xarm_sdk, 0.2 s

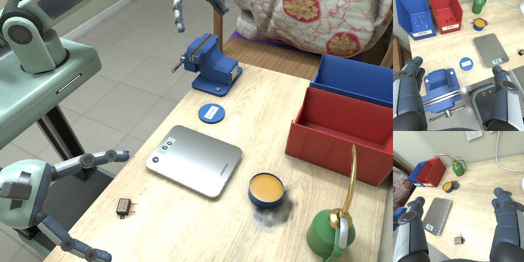R 629 -144 244, 71 50 -50, 34 -86 -38, 126, tips 0 -75 146, 12 74 147, -12 74 147. L 492 399 260, 63 -26 -73, -36 -93 3, 126, tips 0 75 145, 12 -74 147, -12 -74 147. Camera 863 -247 624, -37 56 -74, 87 49 -6
right.set_servo_cartesian([629.4, -144.5, 243.9, -142.8, -51.4, -9.1])
right.set_gripper_position(850)
right.move_thumb(0.0, -74.9, 145.6)
right.move_index(11.5, 73.6, 146.8)
right.move_middle(-11.5, 73.6, 146.8)
left.set_servo_cartesian([491.9, 398.6, 259.9, 178.0, -43.0, -19.8])
left.set_gripper_position(850)
left.move_thumb(0.0, 75.2, 145.4)
left.move_index(11.5, -74.1, 146.5)
left.move_middle(-11.5, -74.1, 146.5)

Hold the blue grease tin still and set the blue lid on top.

right.set_servo_cartesian([629.2, -144.2, 243.3, -142.8, -51.4, -9.1])
right.move_thumb(0.0, -73.9, 145.6)
right.move_index(11.5, 72.6, 146.8)
right.move_middle(-11.5, 72.6, 146.8)
left.move_thumb(0.0, 74.2, 145.4)
left.move_index(11.5, -73.1, 146.5)
left.move_middle(-11.5, -73.1, 146.5)
